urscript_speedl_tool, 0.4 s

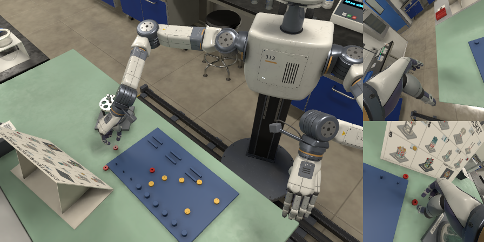R -340 954 772, 0 100 1, -88 1 -47, 14, tips 15 26 124, 15 68 125, 6 43 74, -10 40 66, -21 39 60. L 265 778 407, 0 100 0, 36 0 93, 96, tips 15 12 123, 21 -106 124, 4 -106 125, -13 -107 122, -28 -104 102. Base. Camera 1008, -4 74 67, 100 6 0

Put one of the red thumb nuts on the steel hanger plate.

speedl(in_tool([0.007, 0.003, 0.024, 0.00, 0.02, 0.00]), a=5) # right
rq_move(217) # right
set_thumb([0.000, 0.000, 0.000]) # right
set_index([0.000, 0.000, 0.000]) # right
set_middle([0.000, 0.000, 0.000]) # right
set_ring([0.000, 0.000, 0.000]) # right
set_little([0.000, 0.000, 0.000]) # right
speedl(in_tool([0.000, 0.000, 0.000, 0.00, 0.00, 0.00]), a=5) # left
rq_move(0) # left
set_thumb([0.000, 0.000, 0.000]) # left
set_index([0.000, 0.000, 0.000]) # left
set_middle([0.000, 0.000, 0.000]) # left
set_ring([0.000, 0.000, 0.000]) # left
set_little([0.000, 0.000, 0.000]) # left
set_base([0.000, 0.000, 0.000])
